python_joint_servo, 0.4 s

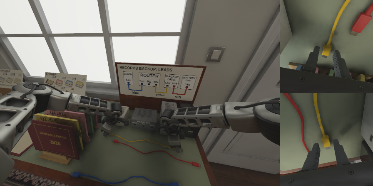R joints 93 0 -127 75 -85 75 -23, 461 -64 27, 4 -36 -93, 99 11 0, 31. L joints 87 51 -117 98 -110 81 -30, 417 347 22, -5 40 -91, -99 -10 0, 31. Torso joints 383. Base. Camera 125 30 521, 82 29 -50, 33 -94 0
right.servo_j([1.626, 0.003, -2.218, 1.305, -1.484, 1.301, -0.409])
right.gripper.move(0.031)
left.servo_j([1.510, 0.890, -2.046, 1.718, -1.927, 1.419, -0.522])
left.gripper.move(0.031)
torso.move(0.383)
base.move(0.000, 0.000, 0.000)

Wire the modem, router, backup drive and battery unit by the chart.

right.servo_j([1.627, 0.004, -2.219, 1.306, -1.484, 1.300, -0.408])
left.servo_j([1.500, 0.885, -2.047, 1.708, -1.933, 1.409, -0.521])
